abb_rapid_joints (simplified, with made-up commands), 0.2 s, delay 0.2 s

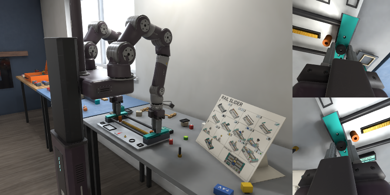R joints -4 40 57 97 -3 -13 -164, 284 -171 77, -1 1 -100, 17 99 1, 34. L joints 17 40 58 93 0 -12 167, 285 259 71, 0 0 -100, -8 100 0, 34. Torso joints 879. Base. Camera -498 -1096 567, 59 77 -24, 79 -61 -1
T_ROB_R: MoveAbsJ [-3.7,39.7,56.8,97.3,-2.9,-13.5,-163.8], v10, fine, tool0;
T_ROB_R: g_MoveTo 33.7;
T_ROB_L: MoveAbsJ [17.4,39.8,58.4,93.2,0.0,-11.5,167.0], v10, fine, tool0;
T_ROB_L: g_MoveTo 33.7;
Set_torso [879.1];
Set_base [0.0,0.0,0.0];

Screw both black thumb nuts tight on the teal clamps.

T_ROB_R: MoveAbsJ [-3.7,39.8,56.6,97.3,-2.9,-13.4,-160.7], v10, fine, tool0;
T_ROB_R: g_MoveTo 0.0;
T_ROB_L: MoveAbsJ [17.2,39.8,58.4,93.3,-0.1,-11.4,164.0], v10, fine, tool0;
T_ROB_L: g_MoveTo 0.0;
Set_base [0.0,-0.1,0.0];
